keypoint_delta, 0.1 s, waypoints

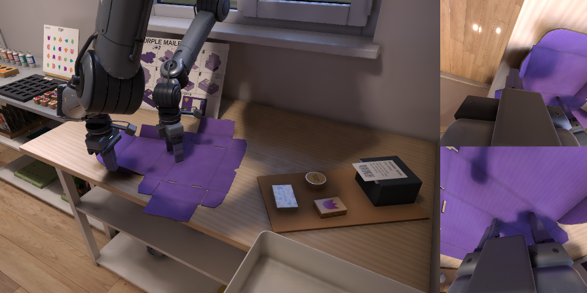R -170 604 882, 0 100 0, -47 0 89, 64. L -340 567 767, 1 100 5, 29 -5 96, 0. Base. Camera 619, -2 55 83, 100 3 0

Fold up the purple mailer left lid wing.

R501508500502500497496500505 L510499526499500500499500500 B500500500
